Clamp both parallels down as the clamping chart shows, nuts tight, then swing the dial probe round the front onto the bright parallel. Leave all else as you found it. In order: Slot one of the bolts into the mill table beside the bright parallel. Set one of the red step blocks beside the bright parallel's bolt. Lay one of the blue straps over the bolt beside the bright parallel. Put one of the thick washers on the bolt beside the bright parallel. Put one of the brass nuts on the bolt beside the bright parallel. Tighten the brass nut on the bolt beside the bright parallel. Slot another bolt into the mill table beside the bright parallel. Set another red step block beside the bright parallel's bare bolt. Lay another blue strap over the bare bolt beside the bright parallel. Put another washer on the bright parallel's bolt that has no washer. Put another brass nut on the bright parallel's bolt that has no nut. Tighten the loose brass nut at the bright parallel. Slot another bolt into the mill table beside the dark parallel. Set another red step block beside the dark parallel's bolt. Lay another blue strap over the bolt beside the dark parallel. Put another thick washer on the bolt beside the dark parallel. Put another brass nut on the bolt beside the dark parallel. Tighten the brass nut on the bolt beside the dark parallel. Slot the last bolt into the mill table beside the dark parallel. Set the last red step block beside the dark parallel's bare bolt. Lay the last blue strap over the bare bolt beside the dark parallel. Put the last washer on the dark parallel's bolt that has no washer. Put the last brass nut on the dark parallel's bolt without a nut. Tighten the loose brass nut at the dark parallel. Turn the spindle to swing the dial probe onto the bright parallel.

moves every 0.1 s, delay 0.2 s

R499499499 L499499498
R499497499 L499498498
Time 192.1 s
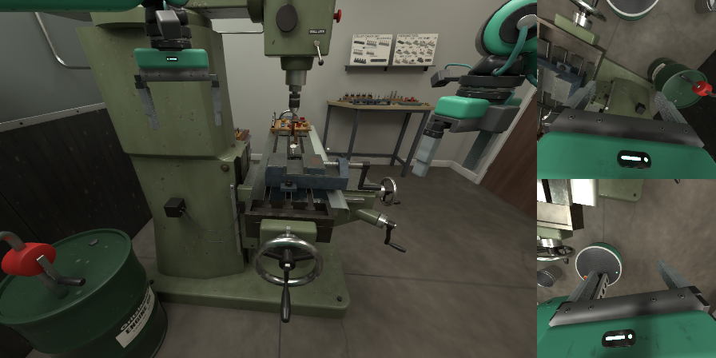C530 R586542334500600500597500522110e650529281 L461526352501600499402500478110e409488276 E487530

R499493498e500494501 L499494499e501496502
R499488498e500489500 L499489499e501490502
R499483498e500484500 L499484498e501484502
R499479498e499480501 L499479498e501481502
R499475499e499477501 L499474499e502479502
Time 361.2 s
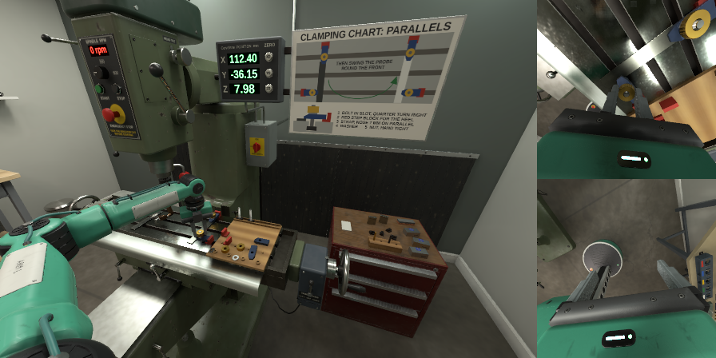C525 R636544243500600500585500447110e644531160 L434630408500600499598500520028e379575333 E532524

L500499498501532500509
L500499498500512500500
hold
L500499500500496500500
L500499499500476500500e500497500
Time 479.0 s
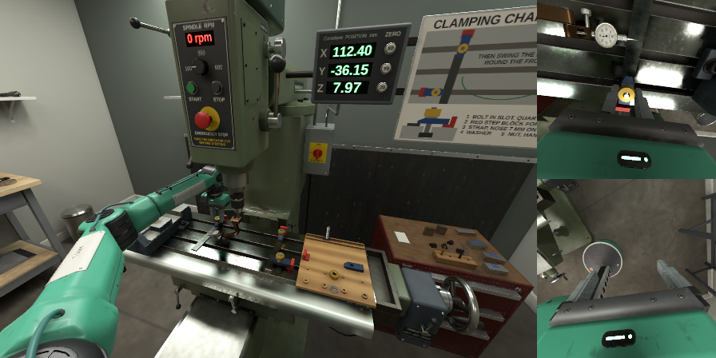C525 R636543243500600500585500447110e644531160 L446631432500600500416500554029e402579350 E532524

L500499499500556501500
L500499499500556500500
L500499499500557500500e501497500
L500499498501557500500
L500498498500556500500
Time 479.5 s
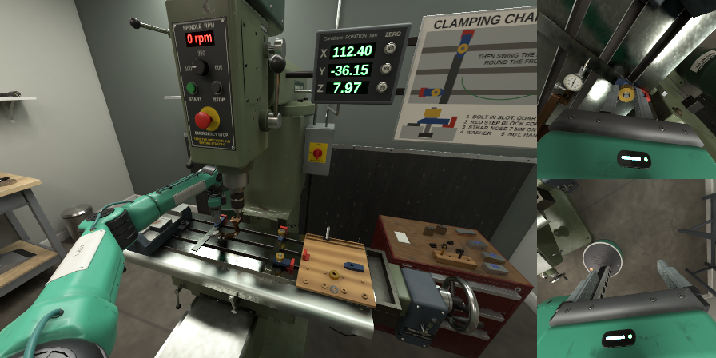C525 R636543243500600500585500447110e644531160 L446631432500600499494501600029e402579350 E532524

L500498498500554500500
L500498499500542500500
L499498499500527500500
L500499499500494500500
hold
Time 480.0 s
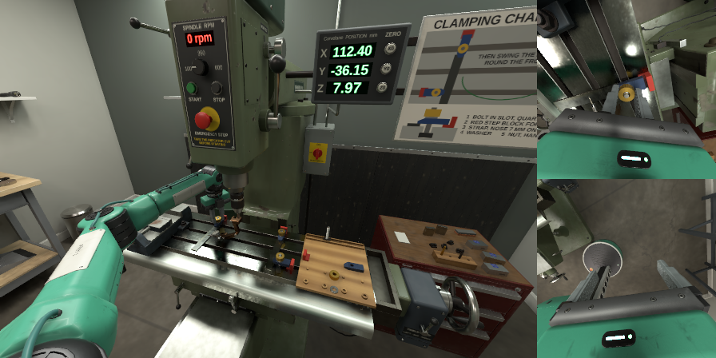C525 R636544243500600500585500447110e644531160 L446631432500600500578500563028e402578350 E532524

hold
hold
hold
L500499499500510500500
L500499499501522500500
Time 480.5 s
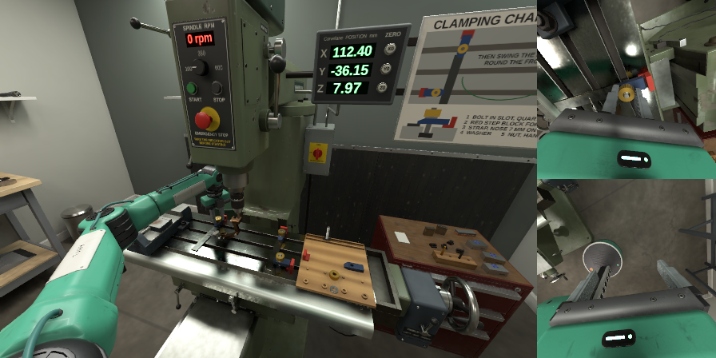C525 R636544243500600500585500447110e644531160 L446631432500600500575500566028e402579350 E532524

L500499498501529500500
L500499498500530500500
L500499499500528500500
L500499499500526500500
L500499499500523500500
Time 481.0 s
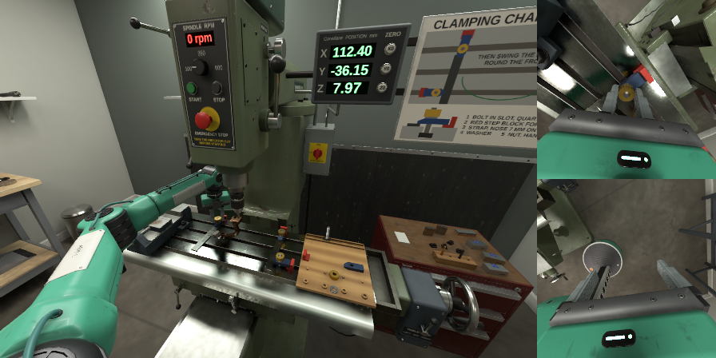C525 R636544243500600500585500447110e644531160 L446631432500600500595500531029e402579350 E532524

L500499499500519500500
L500499499500511500500
hold
L500499499500502500500
hold
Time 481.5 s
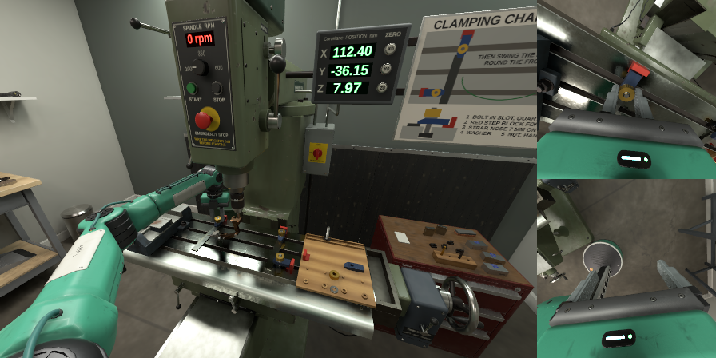C525 R636544243500600500585500447110e644531160 L446631432500600500600500501028e402579350 E532524

L500499499500502500511
Le502496502
hold
L499498499
hold
hold
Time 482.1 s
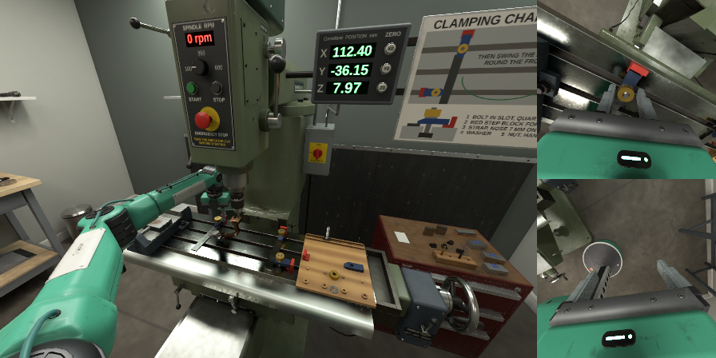C525 R636544243500600500585500447110e644531160 L446631432500600500600500499039e402577350 E532524

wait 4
L499499498
hold
hold
hold
L500487500
L499477498
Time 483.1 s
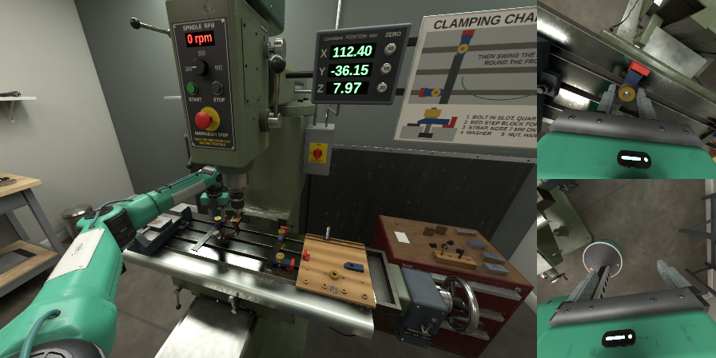C525 R636544243500600500585500447110e644531160 L446631432500600500600500499039e401577350 E532524

L492479491501498500500
L484488481501496500500
L475495469500493500500
L470498459499490500497
L471499448500487499500
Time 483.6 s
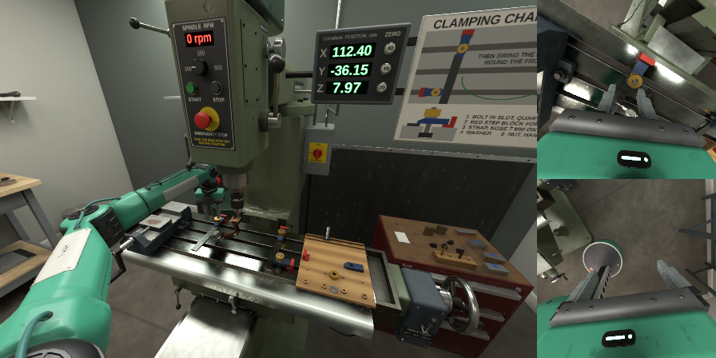C525 R636544243500600500585500447110e644531160 L441624426500600501600500503039e396575347 E532524

L476499440500486499500
L481499435499486500500
L488499435499487500497
L502499440499487499500
L519498447499487499500
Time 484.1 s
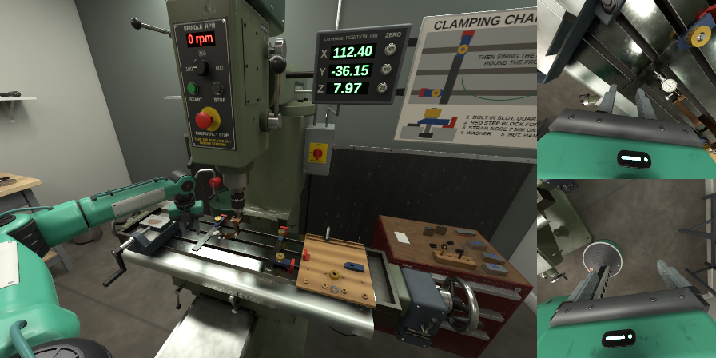C524 R636544243500600500585500447110e645531161 L428624393499600501596500529033e369565321 E532524

L538497457499487500500
L552496466499487500500
L561496473499487499500
L564496478500486499496
L564496480500486499500e535519542
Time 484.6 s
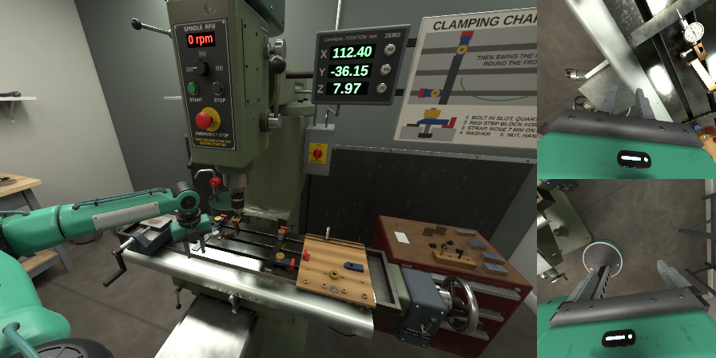C524 R636544244500600500585500447110e644531161 L446622373499600501587500550033e368563319 E532524

L564495480500486499500
L565494486500486500500
L566496492499486500500
L566496502499486499500
L564496510500486499496
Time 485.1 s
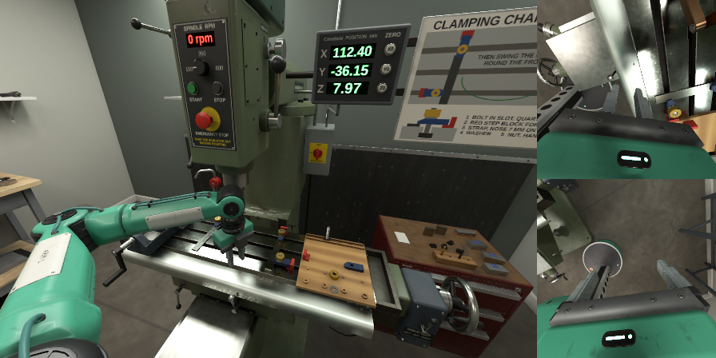C524 R636544243500600500585500447110e644531161 L481620364499600501571500570029e388574341 E532524

L562495518500486499500
L559495525500487499500
L557495531501487500500e561500519
L554496535501486500497
L554496537501486499500
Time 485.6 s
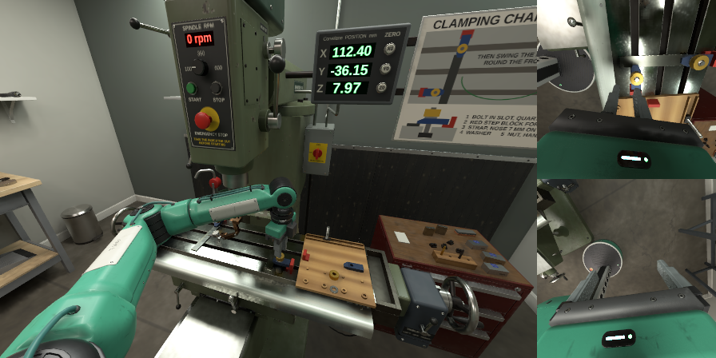C525 R636544243500600500585500447110e644531160 L515618373500600499550501586025e422581358 E532524

L553496537501487499500
L551495535501487499500
L548496533501487499500
L541497529501489499500
L533497524501491499497
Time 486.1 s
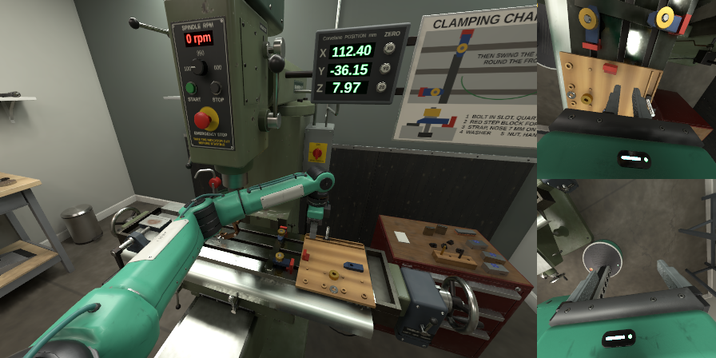C525 R636544243500600500585500447110e644531160 L544616392499600499527501596022e455579363 E532524

L523497519502494499497
L516498514501496500500
L507499508501497500500
L501500503501499499500e504496499
L497500501
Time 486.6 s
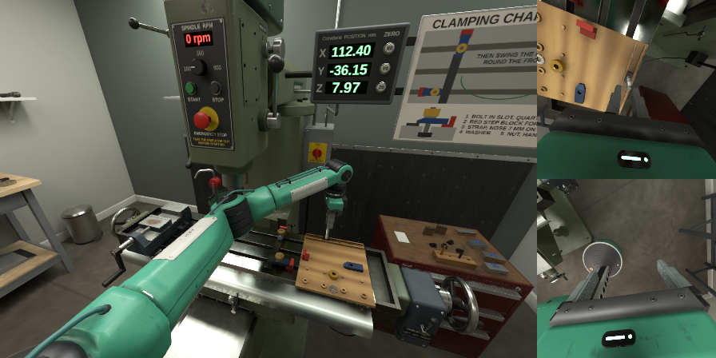C525 R636544243500600500585500447110e644531160 L560615403499600499514501599019e477575360 E532524

hold
hold
hold
L498499500
hold
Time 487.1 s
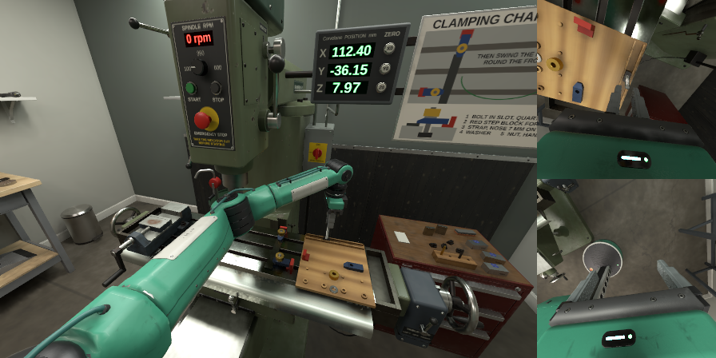C525 R636544243500600500585500447110e644531160 L560616403500600500513500599019e478574360 E532524

hold
L498499500
hold
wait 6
L497509499
L496519498500499500500
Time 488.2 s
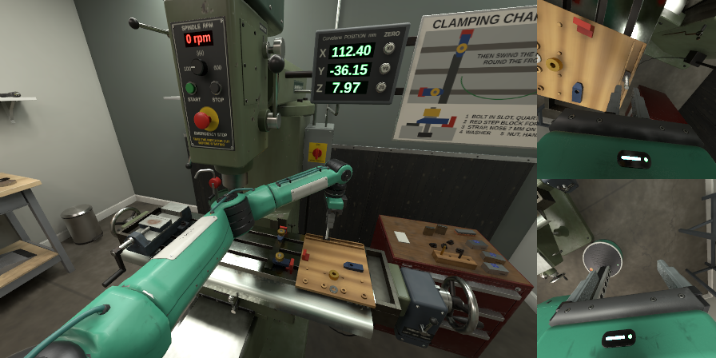C525 R636544243500600500585500447110e644531160 L560616404500600500513500599019e478574360 E532524

L497521499
L498516500
L499509499
hold
hold
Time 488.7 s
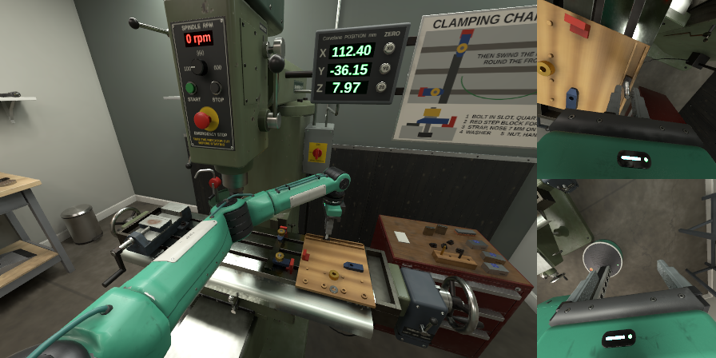C525 R636544243500600500585500447110e644531160 L559623403500600500513500599019e477578360 E532524

L498499500500500500481
hold
hold
L499499499
hold
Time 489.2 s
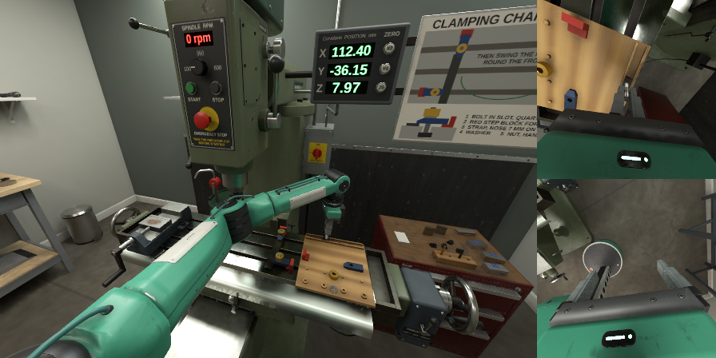C525 R636544243500600500585500447110e644531160 L559625403500600500513500599008e477578360 E532524

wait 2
L498488499
L497478496
L491476488
L483480479
L472484471e466500507
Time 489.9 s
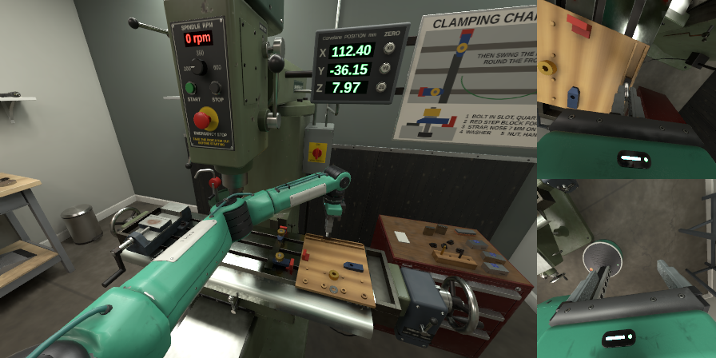C525 R636544243500600500585500447110e644531160 L559620403500600500512500599008e476577360 E532524

L462487464
L452491462
L446495464499500499500e441496502
L442498467e436493498
L440499468500500500500e440497494
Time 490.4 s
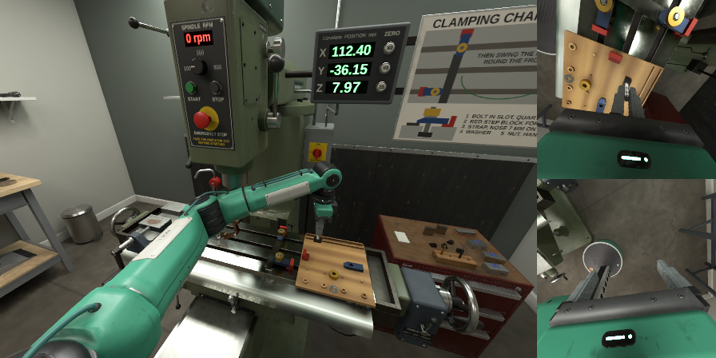C525 R636543243500600500585500447110e644531160 L540612385500600501513499599008e448577363 E532524

L440501468e440502489
L441500470501500500500
L440500474
L437502478500500500500
L436503486500500500500
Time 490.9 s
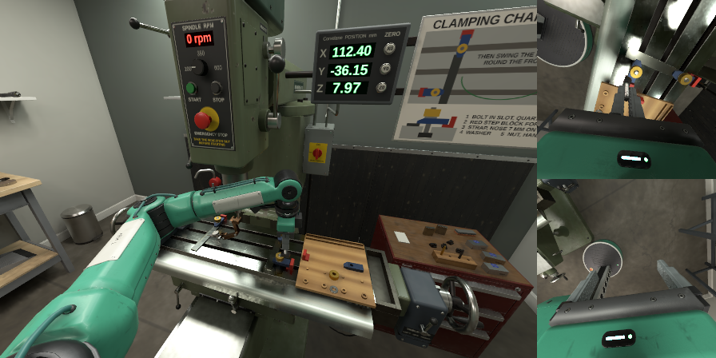C525 R636544243500600500585500447110e644531160 L512612370502600503513497599008e421576359 E532524

L434505493501500500500
L434507501
L435507507501500500500
L436508513
L438508518501501500500
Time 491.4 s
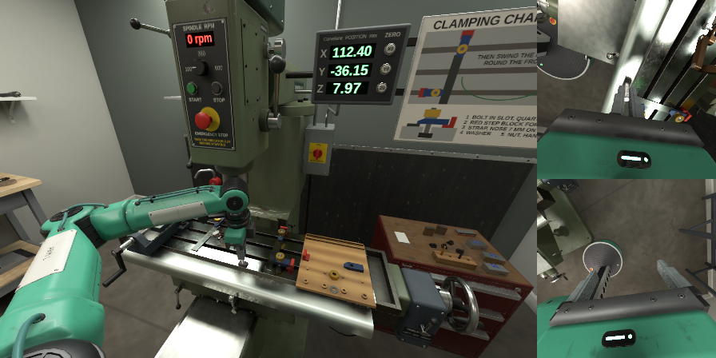C524 R636544243500600500585500447110e644531161 L478615364502600504513495599008e388572341 E532524

L438509520502501500500
L439509520502500500500
L441508523
L446508528501500500500
L459507537502500500500
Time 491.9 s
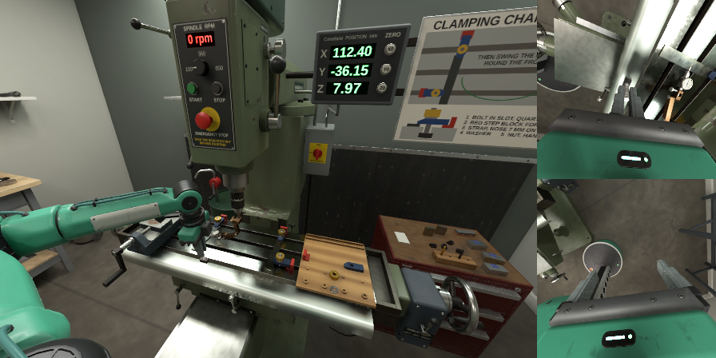C524 R636544244500600500585500447110e644531161 L445620374503600507513493599008e367563317 E532524

L473505543
L489502543
L500501539502500500500
L506499529
L507498519
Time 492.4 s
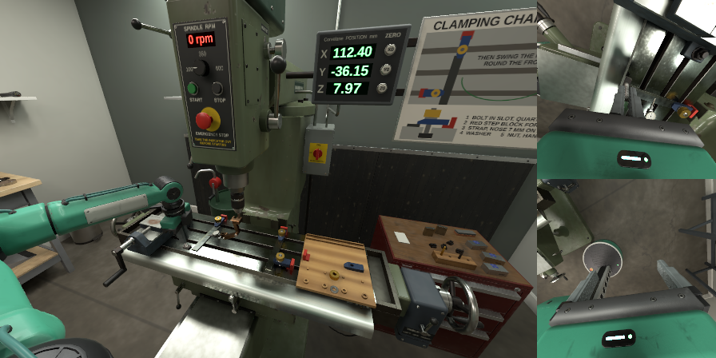C525 R636544244500600500585500447110e645531161 L426624396504600508513492599008e368564319 E532524

L505498509
hold
hold
hold
hold
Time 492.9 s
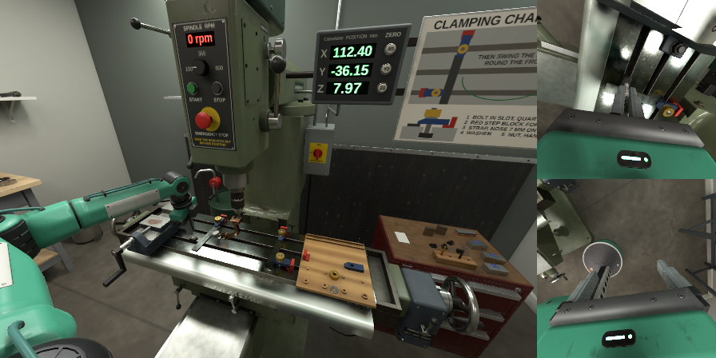C525 R636544243500600500585500447110e644531161 L427624403503599510513490599008e371566323 E532524

hold
L501498499
L502498499
hold
hold
L500499498
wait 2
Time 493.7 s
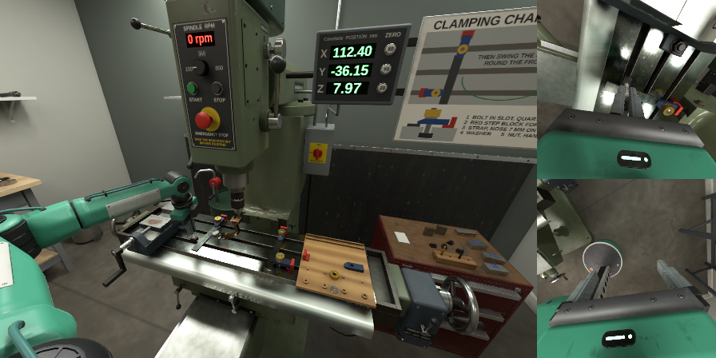C525 R636544243500600500585500447110e644531161 L428624403504599510513490599008e371566323 E532524

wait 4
L499499499
L499501499
L499503500
L499503500
L499503499
L499503499
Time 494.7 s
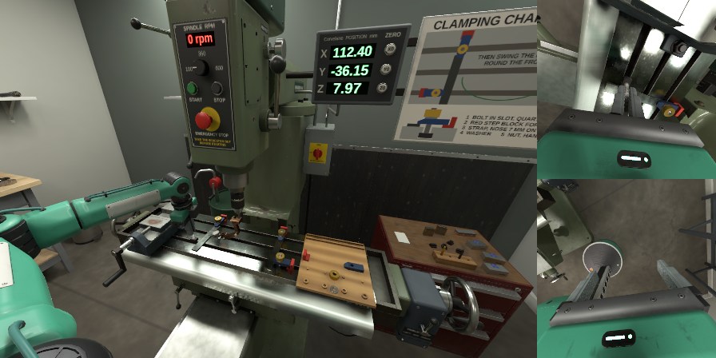C524 R636544243500600500585500447110e644531161 L428625404504599510513490599008e371566323 E532524

L499503499
L499502499
L499502499
L500501499
L500501498
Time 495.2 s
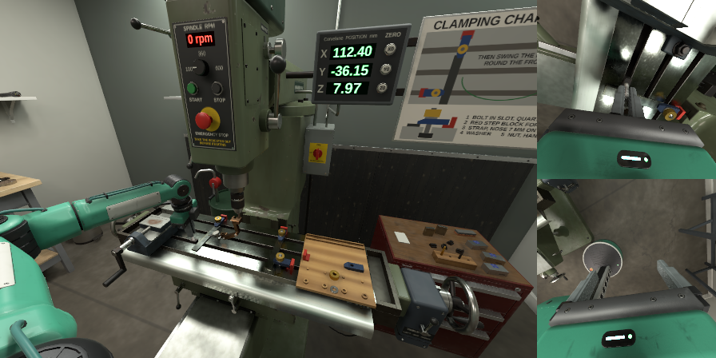C524 R636544243500600500585500447110e644531161 L427627404503599509513490599008e371566323 E532524

hold
L499502497500501500500
L499502496
L499502497498500501500
L499502499495499502500
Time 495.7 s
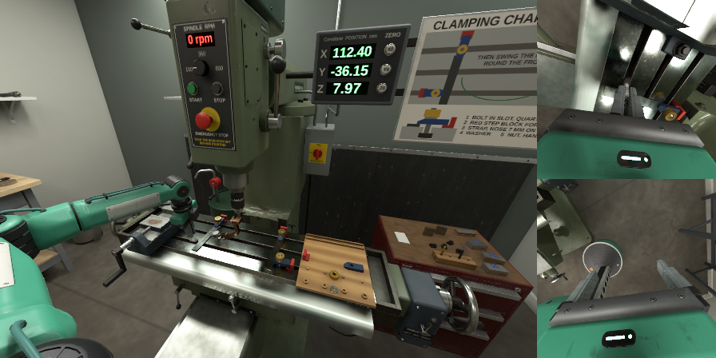C524 R636544244500600500585500447110e644531161 L427627404503599511514489598008e371566323 E532524

L500502500493500502500
L501502500494500502500
L500502500495500502500
L500503500
L500504499
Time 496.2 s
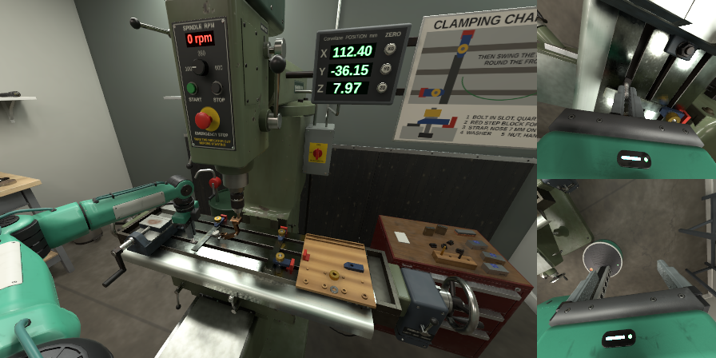C525 R636544243500600500585500447110e644531160 L427629404501600503514497599008e373568326 E532524

L500504499499500500500
L501504499
L501505499
L500504499
L500503498
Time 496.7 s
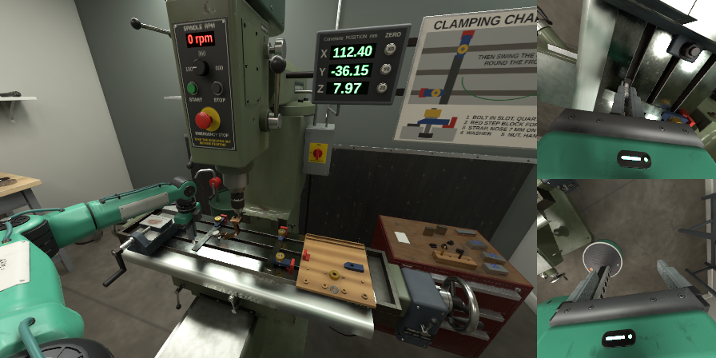C525 R636544243500600500585500447110e644531160 L428632404500600500514500599008e375570328 E532524

L500503498
L500503499
L500504499
hold
hold
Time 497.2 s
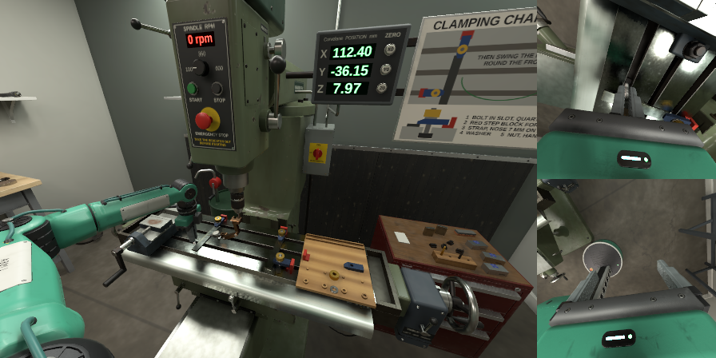C524 R636544243500600500585500447110e644531161 L428633404500600500514500599008e375570328 E532524

L500503499500512500500
L500502500500525500500
L500501500500539500500
L500501500500551500500
L500501500500557500500
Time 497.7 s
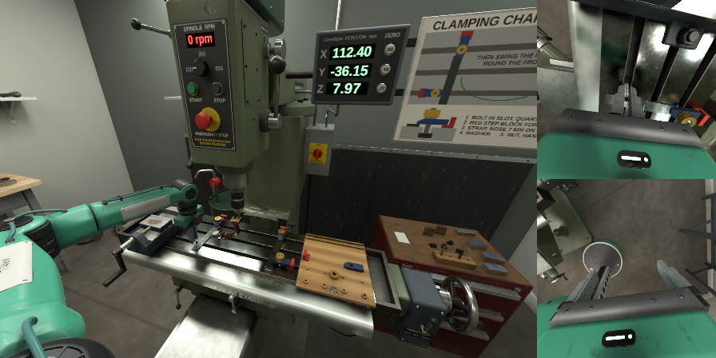C524 R636544244500600500585500447110e644531161 L428633405500600500538500593008e375570329 E532524

L500501500500557500500e500497502
L501501500500552500500
L502501500500547499500
L502501500501538499500
L501501500501529499500
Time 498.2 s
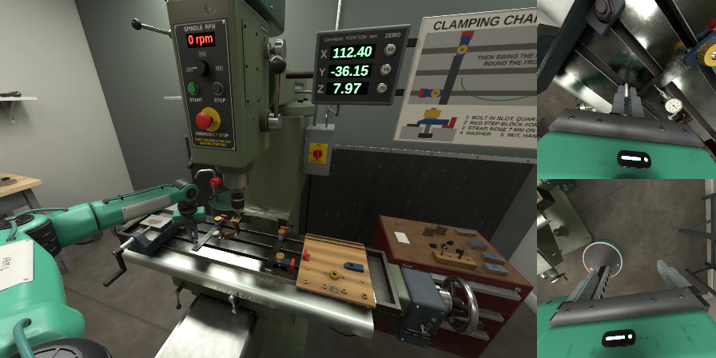C524 R636544244500600500585500447110e644531161 L428633405499600500598501519008e376570329 E532524

L501501500501520500500
L502501500500513500500
hold
hold
hold
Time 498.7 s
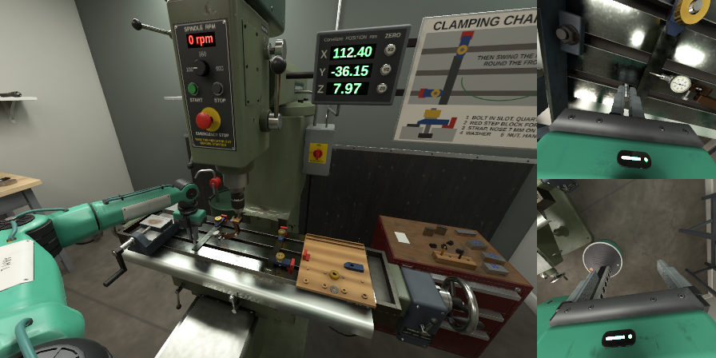C524 R636544244500600500585500447110e645531161 L428633405499600500598501479008e376570329 E532524

L500499499500500500500
hold
hold
hold
L500499499500500500500
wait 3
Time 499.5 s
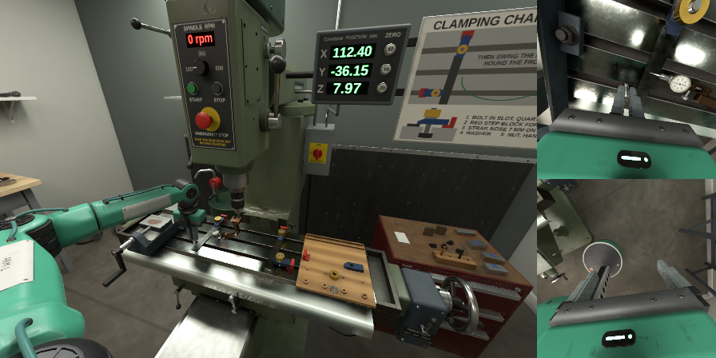C524 R636544244500600500585500447110e644531161 L428633404499600499598501479008e376570329 E532524

L500499499500500500516
hold
hold
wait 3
L500489499501501498500
L500480498
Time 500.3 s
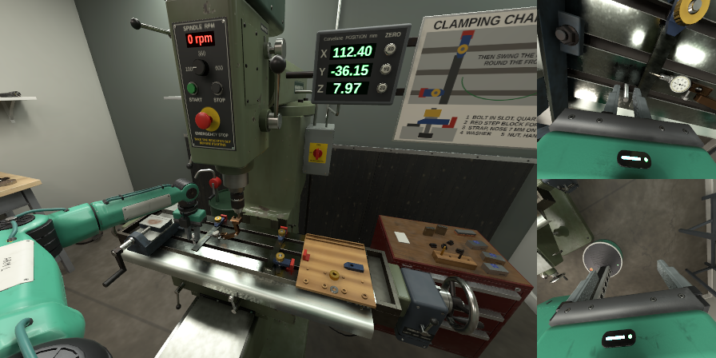C524 R636544243500600500585500447110e644531161 L428633404499600499598501479024e376570329 E532524

L498478493
L496482486501498500500
L492489475500494500500
L489496464500490500503
L493499459500488499500
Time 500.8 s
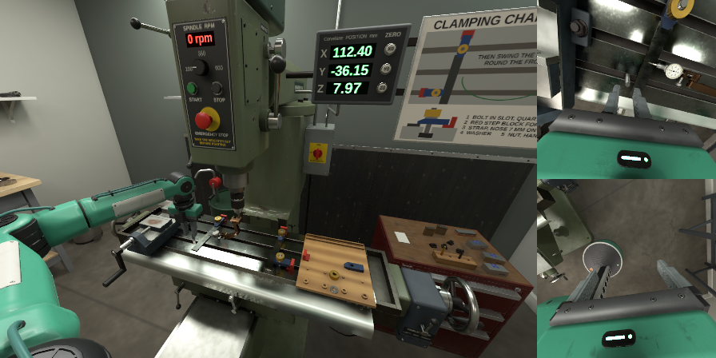C525 R636544243500600500585500447110e644531160 L427625400500600501598500480024e373567326 E532524

L502500458500487499500
L520500461500486500500
L537500465499484500500
L550500470499483499500
L557500475500482499504
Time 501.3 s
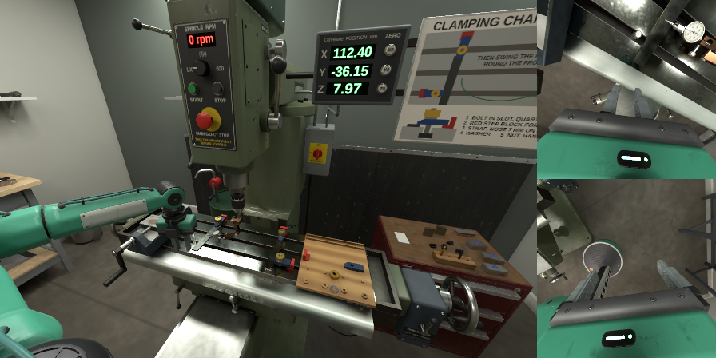C524 R636544244500600500585500447110e645531161 L431625380500600501600500505027e365561314 E532524

L560499478500481499500
L560499479499481499500
L560499480499482499500e535522540
L561500481500482499503e541521541
L561499487500481499500e547520541
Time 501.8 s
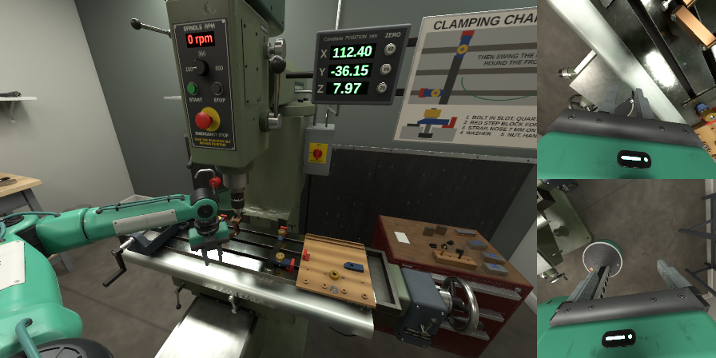C524 R636544244500600500585500447110e644531161 L462625367501600501592499538031e374569327 E532524

L562499492500481499500e552520540
L563500500500481499500e558519538
L562500507500482499503e562515534
L560499514499482499500e561513528
L557499520500482499500e559512522
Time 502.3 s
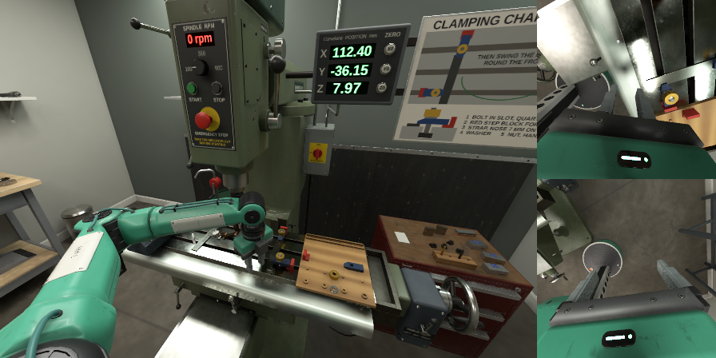C524 R636544243500600500585500447110e644531161 L495625364501600501574498568037e400579349 E532524

L553499524500482499500e555508517
L547499524500484499500e551504513
L540499522501486499500e544502509
L532499519501489499503e536501506
L523499514501492499500
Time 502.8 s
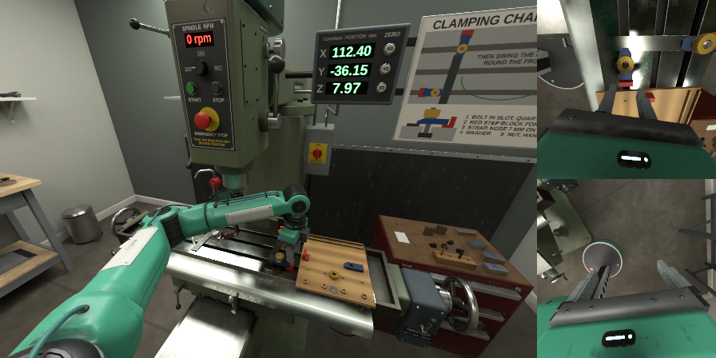C525 R636544243500600500585500447110e644531160 L525625375501600500548499588037e431584360 E532524

L514500509500495499500
L506499505500497499500
L502499503
hold
hold
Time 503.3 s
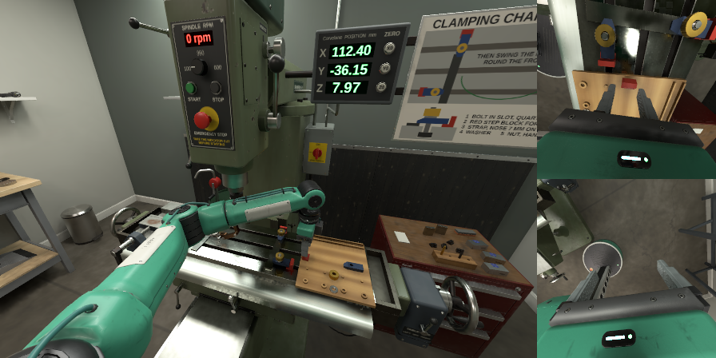C525 R636544243500600500585500447110e644531160 L534625381502600501538499593040e443584362 E532524

hold
hold
hold
L497499499
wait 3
L498507501500498502500
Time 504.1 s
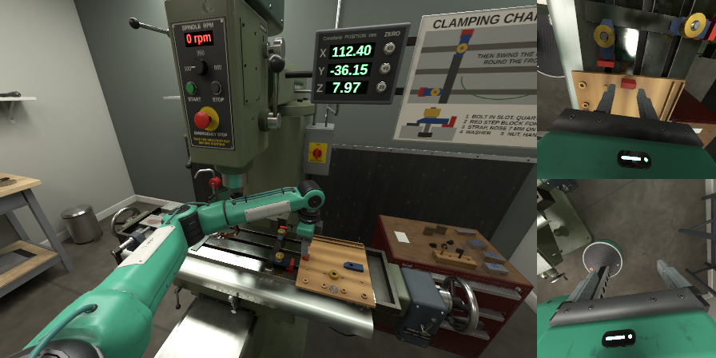C525 R636544243500600500585500447110e644531160 L534625381502600501538498593040e443584362 E532524

L497515503499496503500
L497517502
L498513500500499500500
L499507500
L499503500
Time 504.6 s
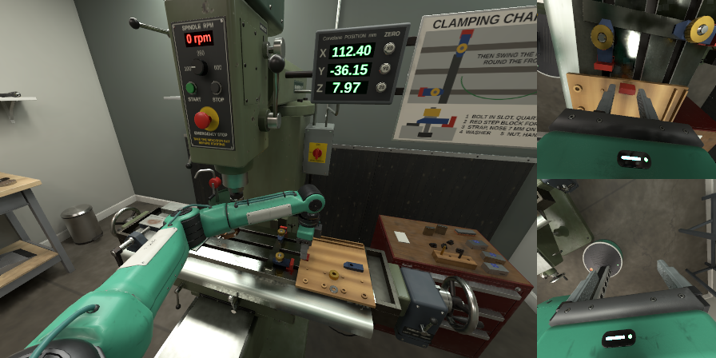C525 R636544243500600500585500447110e644531160 L534630382499600500535500594040e444586362 E532524

hold
hold
L499499499500500500460
hold
hold
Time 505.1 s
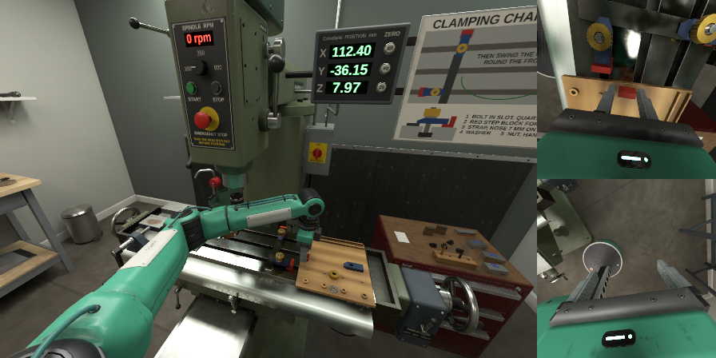C525 R636544243500600500585500447110e644531160 L534633382499600500534500594040e444587361 E532524

hold
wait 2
L499488499
L497477499
L490477495500500499500
L481484489
